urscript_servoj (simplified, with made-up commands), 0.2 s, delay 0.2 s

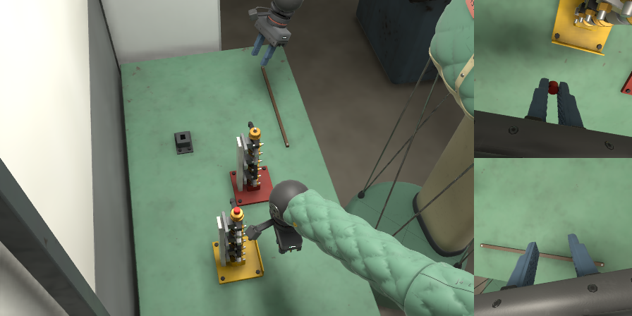R joints 79 78 -111 133 44 -51 -129, 562 -352 942, 40 14 -91, 34 -94 0, 42. L joints 91 52 -121 115 76 -62 -114, 648 263 911, 0 0 -100, 0 -100 0, 14. Torso joints 821. Base. Camera 856 729 1981, -12 -56 -82, -98 20 0
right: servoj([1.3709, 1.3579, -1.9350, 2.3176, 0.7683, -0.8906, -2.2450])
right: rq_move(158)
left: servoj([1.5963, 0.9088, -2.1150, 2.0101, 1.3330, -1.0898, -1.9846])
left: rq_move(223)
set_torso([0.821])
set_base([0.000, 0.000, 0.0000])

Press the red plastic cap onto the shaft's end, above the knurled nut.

right: servoj([1.3782, 1.3566, -1.9430, 2.3168, 0.7679, -0.8892, -2.2433])
left: servoj([1.6742, 0.7995, -2.0465, 2.0793, 1.4277, -1.1867, -1.8514])
left: rq_move(255)
set_base([0.000, 0.000, 0.0007])
